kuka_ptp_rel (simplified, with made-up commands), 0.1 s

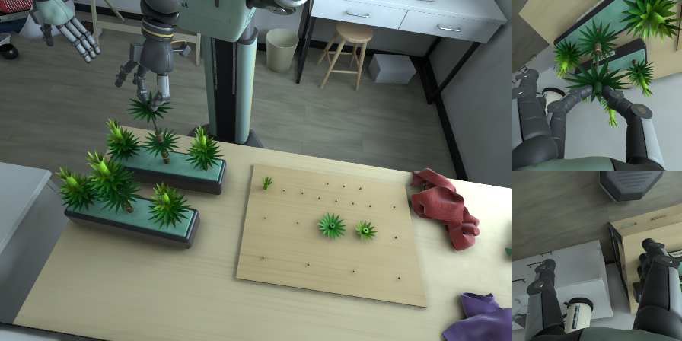R joints 154 62 -133 135 -83 30 64, 371 -319 252, 0 0 -100, 0 100 0, 126, tips 0 -75 145, 23 74 147, 0 74 147, -23 74 147. L joints 133 27 -107 112 -68 16 63, 538 56 322, 36 -15 -92, 42 91 1, 11, tips 0 16 145, 23 -88 140, 0 -13 147, -23 -88 140. Torso joints 695. Base. Camera 941 411 805, -54 -11 -84, -31 95 8

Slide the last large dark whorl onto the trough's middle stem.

L: PTP_REL {A1 -0.19, A2 0.03, A3 -0.07, A4 0.12, A5 0.09, A6 -0.25, A7 0.05}
L: GRIP(0.0)
